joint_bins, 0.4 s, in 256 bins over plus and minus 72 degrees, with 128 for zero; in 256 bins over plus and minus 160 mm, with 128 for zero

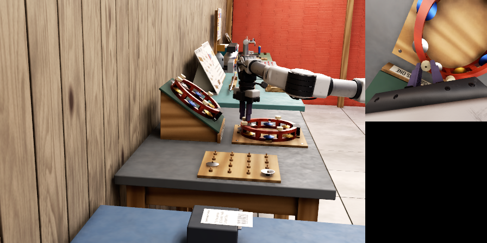R joints -24 96 86 93 84 93 68, 740 -215 67, 1 -1 -100, -68 74 -1, 22. Torso joints 561. Base. Camera 844 1645 490, 8 -97 -23, -100 -9 1

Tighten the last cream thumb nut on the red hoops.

128 128 128 128 128 128 128 98 128 128 128 128
